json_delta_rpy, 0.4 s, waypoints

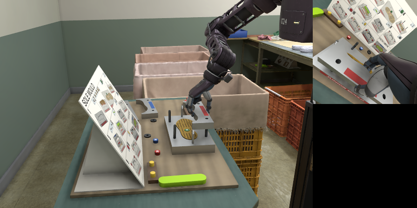R 332 -149 107, -12 -1 -99, 99 -10 -12, 40, tips 13 14 104, 20 68 105, 6 65 105, -8 36 47, -19 35 42. Base. Camera 607 784 483, -12 -93 -34, -99 13 -2

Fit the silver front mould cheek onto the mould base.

{"arm": {"position": {"x": -0.6, "y": 0.0, "z": -6.8}, "rotation": {"roll": 0.1, "pitch": 0.0, "yaw": -0.5}, "grip": 0.31, "thumb": {"thumb_x": 5.2, "thumb_y": 40.1, "thumb_z": -16.1}, "index": {"index_x": -1.8, "index_y": -22.9, "index_z": -5.1}, "middle": {"middle_x": -1.1, "middle_y": -20.2, "middle_z": -7.5}, "ring": {"ring_x": -0.1, "ring_y": -0.7, "ring_z": 0.6}, "little": {"little_x": 0.2, "little_y": 0.0, "little_z": -0.1}}}
